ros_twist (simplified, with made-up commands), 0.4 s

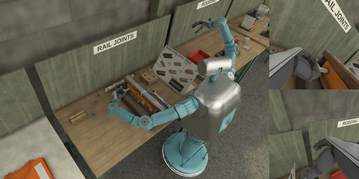R 549 -332 481, 45 54 -71, 77 -64 0, 83, tips 15 -2 124, 24 96 125, 6 96 125. L 587 395 115, 2 -97 -23, -100 -2 0, 21, tips 14 -30 124, 23 -65 125, 6 -65 124. Base. Camera -235 1094 1329, 48 -48 -74, -64 -76 8

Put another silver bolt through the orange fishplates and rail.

right_twist: {linear: {x: 0.000, y: 0.000, z: 0.000}, angular: {x: 0.00, y: 0.00, z: 0.00}}
right_gripper: {position: 0.083}
right_thumb: {thumb_x: 0.000, thumb_y: 0.000, thumb_z: 0.000}
right_index: {index_x: 0.000, index_y: 0.000, index_z: 0.000}
right_middle: {middle_x: 0.000, middle_y: 0.000, middle_z: 0.000}
left_twist: {linear: {x: 0.000, y: -0.026, z: 0.000}, angular: {x: 0.00, y: 0.00, z: 0.00}}
left_gripper: {position: 0.005}
left_thumb: {thumb_x: 0.000, thumb_y: 0.000, thumb_z: 0.000}
left_index: {index_x: 0.000, index_y: 0.000, index_z: 0.000}
left_middle: {middle_x: 0.000, middle_y: 0.000, middle_z: 0.000}
cmd_vel: {linear: {x: 0.000, y: 0.000}, angular: {z: 0.000}}
